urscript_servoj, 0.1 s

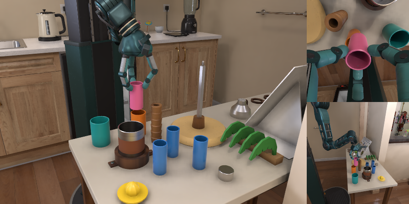R joints 55 -3 125 43 -110 115, 290 -175 968, 0 0 -100, -87 -50 0, 36, tips 0 -26 152, 23 13 152, -23 13 152. Torso joints 801. Base. Camera 795 -721 1202, -58 73 -37, 78 63 0
servoj([0.9558, -0.0558, 2.1739, 0.7508, -1.9256, 2.0034])
rq_move(192)
set_thumb([0.000, -0.026, 0.152])
set_index([0.023, 0.013, 0.152])
set_middle([-0.023, 0.013, 0.152])
set_torso([0.801])
set_base([0.000, 0.000, 0.0000])

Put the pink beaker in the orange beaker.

servoj([0.9543, -0.1267, 2.1956, 0.7504, -1.9144, 1.9391])
rq_move(217)
set_thumb([0.000, -0.014, 0.147])
set_index([0.009, 0.004, 0.145])
set_middle([-0.008, 0.005, 0.145])
set_base([0.000, 0.000, -0.0006])
